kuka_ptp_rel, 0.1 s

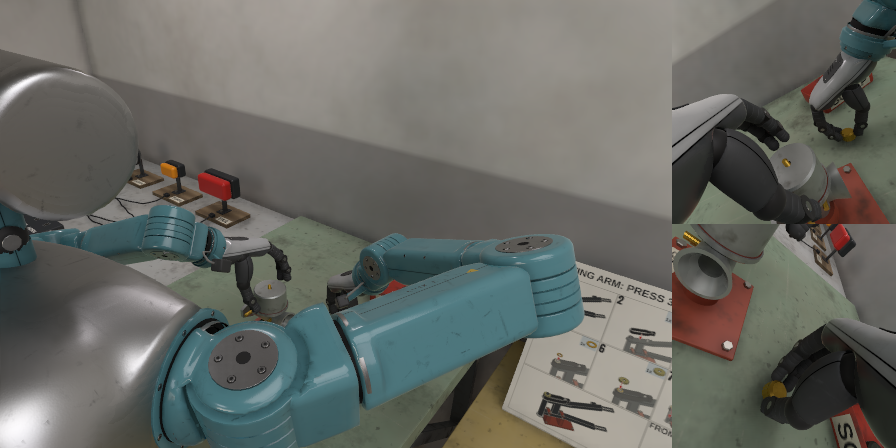R joints 112 53 -122 107 84 -30 9, 524 -194 862, 0 -1 -100, 67 74 0, 18, tips 16 30 124, 21 64 125, 4 63 126. L joints 74 13 -71 121 26 -91 80, 458 -75 957, 12 -30 -95, -95 23 -19, 70, tips 16 -4 124, 22 -89 125, 4 -89 125. Torso joints 245. Base. Camera -172 -392 1460, 84 26 -47, 30 -95 1

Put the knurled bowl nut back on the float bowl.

R: PTP_REL {A1 0.74, A2 0.48, A3 2.29, A4 -1.11, A5 6.99, A6 -3.10, A7 -8.16}
R: GRIP(3.3)
L: PTP_REL {A1 1.55, A2 0.15, A3 1.87, A4 0.45, A5 2.33, A6 -1.47, A7 -0.33}
